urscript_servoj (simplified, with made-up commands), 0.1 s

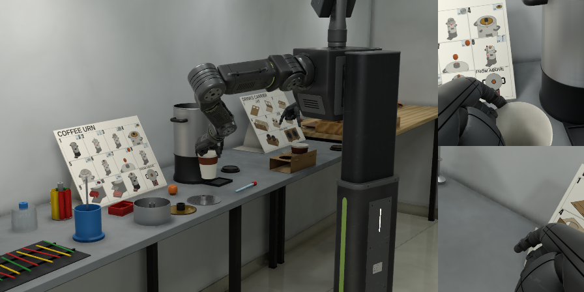R joints 71 54 -83 64 112 -44 -17, 621 -324 170, -10 30 -95, 95 31 0, 60, tips 12 -11 103, 13 89 103, 6 36 62, -8 33 55, -18 33 50. L joints 42 91 -87 137 -5 -45 141, 387 299 151, 32 -44 -84, -81 -58 -1, 48, tips 13 1 105, 12 -81 105, 5 -38 53, -9 -36 47, -18 -35 43. Torso joints 768. Base. Camera -1426 1597 641, 79 -58 -20, -60 -80 0
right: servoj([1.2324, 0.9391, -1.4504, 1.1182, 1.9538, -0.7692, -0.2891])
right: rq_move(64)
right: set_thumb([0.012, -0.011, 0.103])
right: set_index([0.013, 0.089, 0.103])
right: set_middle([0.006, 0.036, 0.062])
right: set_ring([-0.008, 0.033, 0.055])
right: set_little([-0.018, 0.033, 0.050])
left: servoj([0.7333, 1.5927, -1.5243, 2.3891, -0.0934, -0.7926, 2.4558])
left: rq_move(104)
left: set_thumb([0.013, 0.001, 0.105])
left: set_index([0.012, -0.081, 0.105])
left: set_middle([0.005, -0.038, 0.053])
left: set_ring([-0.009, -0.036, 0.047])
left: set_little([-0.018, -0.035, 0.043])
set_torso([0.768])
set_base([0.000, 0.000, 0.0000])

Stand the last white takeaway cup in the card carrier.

right: servoj([1.2317, 0.9395, -1.4497, 1.1183, 1.9548, -0.7687, -0.2903])
right: set_little([-0.018, 0.033, 0.049])
left: servoj([0.7266, 1.4860, -1.5148, 2.4237, -0.0663, -0.7672, 2.2809])
left: rq_move(150)
left: set_thumb([0.013, -0.010, 0.106])
left: set_index([0.013, -0.071, 0.107])
left: set_ring([-0.009, -0.035, 0.047])
left: set_little([-0.018, -0.035, 0.042])
